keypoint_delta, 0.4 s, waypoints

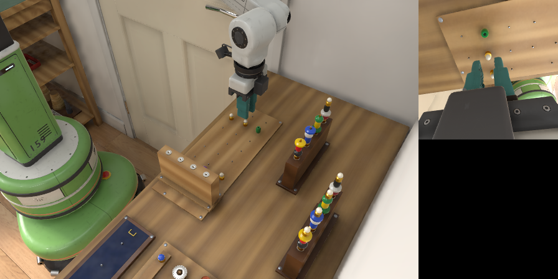R 74 630 661, 0 100 0, -60 0 -80, 20. Base. Camera 688, -2 75 67, 100 3 0

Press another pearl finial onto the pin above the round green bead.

R500534501500501500500501500 B500500500
